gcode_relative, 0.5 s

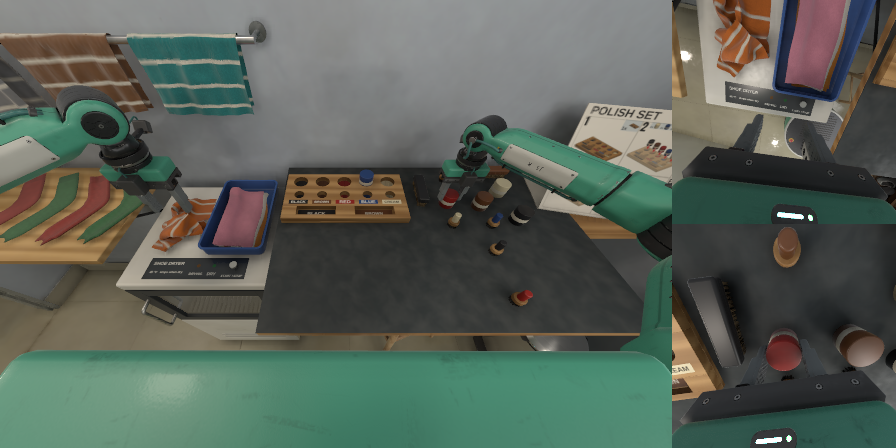R 633 -357 889, -1 0 -100, 1 -100 0, 46. L 478 380 1009, 0 0 -100, 0 -100 0, 60. Base. Head 0 52. Camera 130 0 1391, 61 0 -79, 0 -100 0

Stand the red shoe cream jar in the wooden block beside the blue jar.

T1 G91 G1 X0.5 Y1.6 Z25.4 A0.0 B0.1 C0.0 S43.3
